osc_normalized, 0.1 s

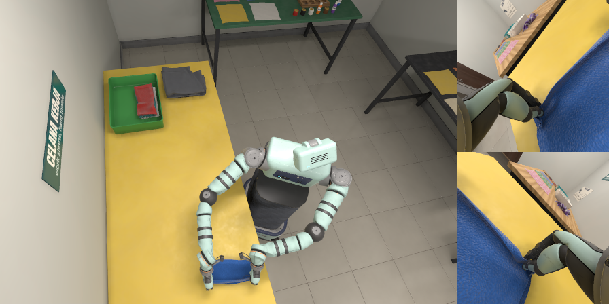R 706 -283 28, 0 0 -100, 95 33 0, 0, tips 12 30 105, 18 41 105, 3 41 105. L 630 -78 28, -1 0 -100, -95 -31 0, 0, tips 14 -31 105, 19 -42 105, 4 -40 104. Base. Camera 806 -298 1532, -50 -4 -87, -24 97 9

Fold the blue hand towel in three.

[0.000, 0.000, 0.000, 0.000, 0.000, 0.000, 1.00, 0.000, 0.000, 0.000, 0.000, 0.000, 0.000, 0.000, 0.000, 0.000, 0.000, 0.000, 0.000, 0.000, 0.000, 0.000, 1.00, 0.000, 0.000, 0.000, 0.000, 0.000, 0.000, 0.000, 0.000, 0.000, 0.000, 0.000, 0.000]
